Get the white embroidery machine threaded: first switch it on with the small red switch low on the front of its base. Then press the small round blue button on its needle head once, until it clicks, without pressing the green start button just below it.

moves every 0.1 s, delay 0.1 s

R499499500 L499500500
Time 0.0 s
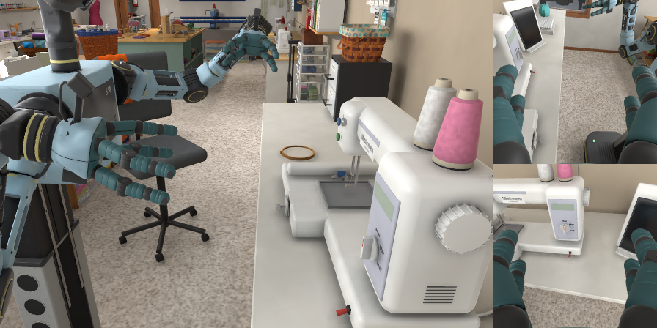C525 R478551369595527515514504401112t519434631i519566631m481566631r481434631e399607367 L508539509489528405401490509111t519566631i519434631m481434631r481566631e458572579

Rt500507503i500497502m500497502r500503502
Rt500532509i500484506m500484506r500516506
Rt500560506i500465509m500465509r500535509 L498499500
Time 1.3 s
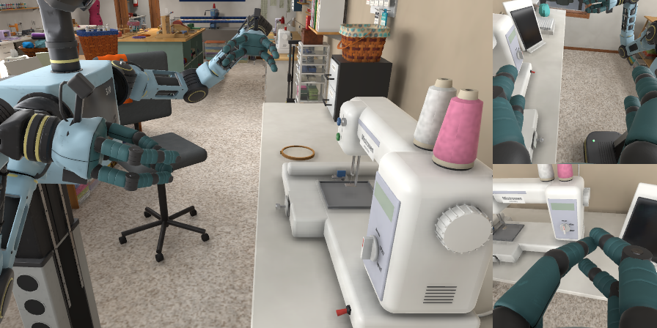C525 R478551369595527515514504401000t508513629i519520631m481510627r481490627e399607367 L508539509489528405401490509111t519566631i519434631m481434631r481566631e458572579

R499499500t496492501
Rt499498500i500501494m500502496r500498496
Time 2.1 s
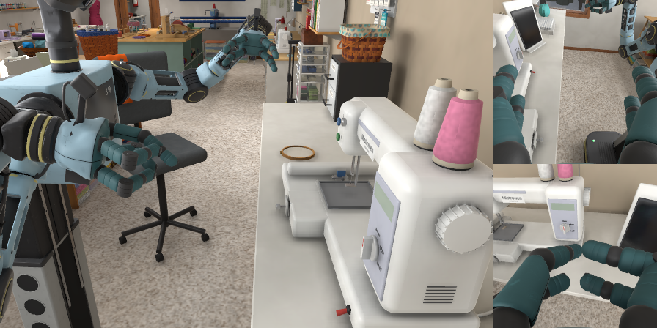C525 R479551369595527516515503401000t502500632i519514606m481513606r481487606e399607367 L508539509489528405401490509111t519566631i519434631m481434631r481566631e458572579

R542518512490490504500e522496496
R551525517487488505500e525495495
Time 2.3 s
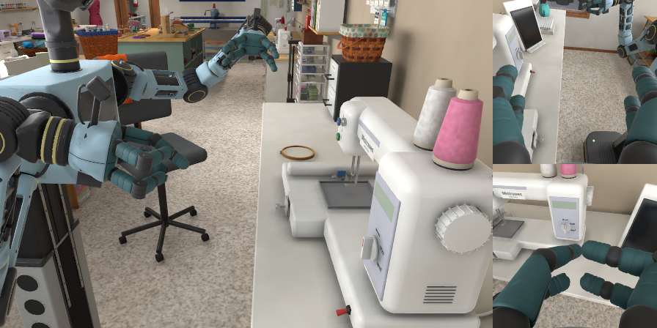C525 R484553371594529518519500402000t501500633i519513606m481513606r481487606e402607366 L508539509489528405401490509111t519566631i519434631m481434631r481566631e458572579

R558533522482487506500e528493495
R562542528478486508500e531492495
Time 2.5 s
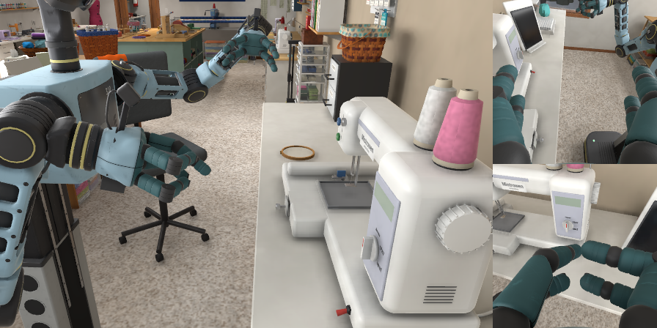C525 R492556373592533522525495403000t501500633i519513606m481513606r481487606e406606366 L508539509489528405401490509111t519566631i519434631m481434631r481566631e458572579

R564551533474484509500e532490496
R562559537470483510500e532488496
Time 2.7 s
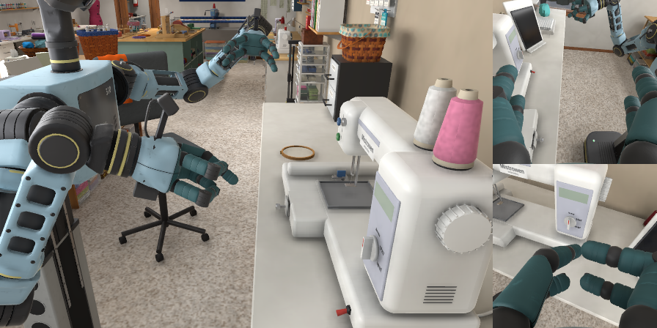C525 R502562377589539525533486407000t501500633i519513606m481513606r481487606e410605365 L508539509489528405401490509111t519566631i519434631m481434631r481566631e458572579

R557568538466482511500e531487497
R549575535462481511500e529486497
